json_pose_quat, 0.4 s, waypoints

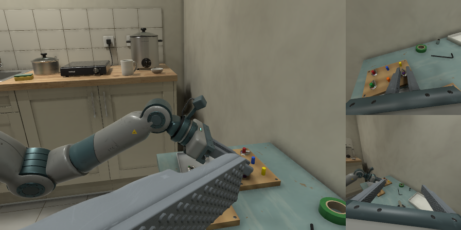R 628 -113 1098, 72 66 -22, 66 -75 -6, 128. L 803 324 846, 82 -17 -54, -21 -98 -1, 20. Camera 543 -151 1172, 15 93 -34, 99 -17 -2
{"right": {"position": [0.628, -0.113, 1.098], "rotation": [0.243, -0.736, -0.260, -0.576], "gripper": 0.128}, "left": {"position": [0.803, 0.324, 0.846], "rotation": [0.047, 0.874, -0.093, 0.475], "gripper": 0.020}}

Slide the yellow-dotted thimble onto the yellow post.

{"right": {"rotation": [0.243, -0.735, -0.260, -0.577]}, "left": {"position": [0.839, 0.323, 0.866], "rotation": [0.048, 0.873, -0.093, 0.475], "gripper": 0.000}}
